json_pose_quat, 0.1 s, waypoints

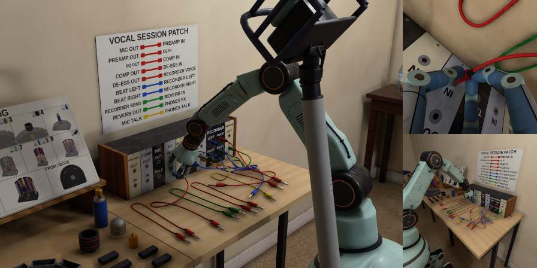R 590 83 50, 47 -1 -88, -21 97 -12, 6, tips 0 -17 144, 8 6 143, -3 5 143. Base. Camera -597 1187 782, 65 -68 -33, -72 -69 0
{"arm": {"position": [0.590, 0.083, 0.050], "rotation": [0.239, -0.116, 0.963, -0.032], "gripper": 0.006, "thumb": [0.000, -0.017, 0.144], "index": [0.008, 0.006, 0.143], "middle": [-0.003, 0.005, 0.143]}, "base": [0.000, 0.000, 0.000]}

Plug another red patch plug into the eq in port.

{"arm": {"position": [0.600, 0.083, 0.050], "rotation": [0.233, -0.116, 0.965, -0.032], "gripper": 0.013, "thumb": [0.000, 0.006, 0.131], "index": [-0.018, -0.011, 0.122], "middle": [0.017, -0.013, 0.123]}}
